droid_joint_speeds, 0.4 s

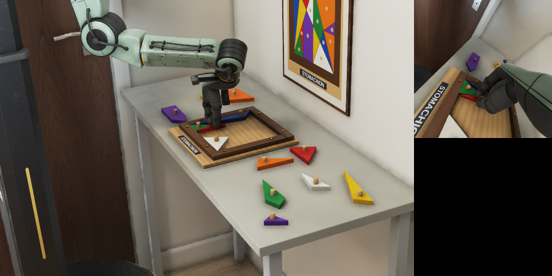R joints 42 8 80 34 -106 -114, 411 -156 43, -1 3 -100, 23 97 3, 2, tips 20 44 149, 31 63 150, 8 67 150, -13 51 70. Torso joints 803. Base. Camera -394 -1739 834, 40 81 -43, 88 -47 -6

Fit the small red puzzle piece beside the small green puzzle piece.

[0.00, 0.00, 0.00, 0.00, 0.00, 0.00, 0.93, 0.000, -0.012, 0.000, 0.000, 0.014, 0.000, 0.000, 0.012, 0.000, 0.000, 0.000, 0.000, 0.000, 0.000, 0.000, 0.000]
